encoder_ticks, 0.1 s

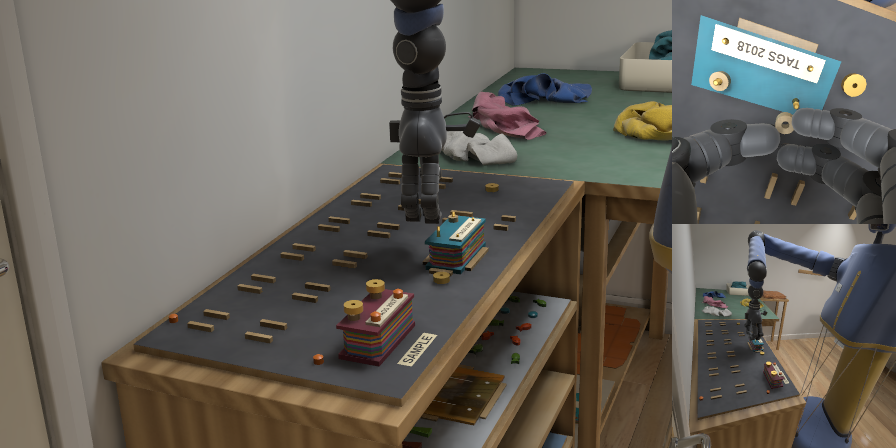R joints 100 27 -111 122 -72 0 67, 599 -59 89, -1 -1 -100, -43 90 -1, 3, tips 0 -15 159, 15 15 160, -15 6 159. Torso joints 702. Base. Camera -189 1099 617, 60 -72 -36, -78 -62 -6
3191,2353,783,3432,1230,2044,2814,3,0,-15,159,15,15,160,-15,6,159,702,0,0,2048

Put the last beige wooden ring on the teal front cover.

3187,2346,788,3433,1232,2042,2822,0,0,-12,157,15,12,158,-15,6,158,702,0,0,2048
